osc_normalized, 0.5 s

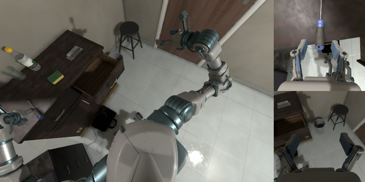R 360 -451 1133, 87 -1 -49, -1 -100 1, 96. L 603 405 893, 43 7 -90, 16 -99 0, 60. Base. Head -41 69. Camera 97 -37 1545, 27 -24 -93, -65 -76 0

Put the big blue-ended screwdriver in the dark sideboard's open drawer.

[0.000, 0.000, 0.000, 0.000, 0.000, 0.000, -1.00, 0.137, 0.006, -0.340, 0.009, -0.003, 0.014, -0.25, 0.000, 0.000, 0.000, 0.000, 0.000]
